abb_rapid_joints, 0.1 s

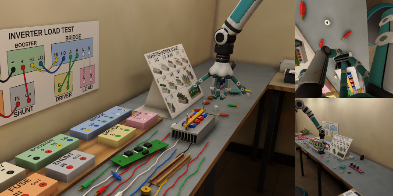R joints 18 36 112 2 33 -130, 523 -144 104, 0 2 -100, -35 94 2, 28, tips 0 -22 147, 113 -37 129, 13 17 146, -13 18 146, -112 -36 129. Torso joints 745. Base. Camera 168 1255 523, 43 -85 -30, -89 -46 5
MoveAbsJ [17.9,35.5,112.0,2.0,33.1,-129.9], vmax, fine, tool0;
g_MoveTo 27.5;
Set_thumb [0.0,-21.8,146.5];
Set_index [112.9,-36.6,128.9];
Set_middle [12.8,17.4,146.3];
Set_ring [-13.0,17.6,146.2];
Set_little [-112.3,-36.2,129.2];
Set_torso [744.6];
Set_base [0.0,0.0,0.0];

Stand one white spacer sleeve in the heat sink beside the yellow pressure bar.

MoveAbsJ [22.0,40.5,106.5,0.6,33.2,-127.1], vmax, fine, tool0;
g_MoveTo 28.0;
Set_thumb [0.0,-22.4,146.5];
Set_index [113.0,-36.6,128.8];
Set_middle [13.1,17.9,146.3];
Set_ring [-13.2,17.9,146.2];
Set_little [-112.6,-36.3,128.9];
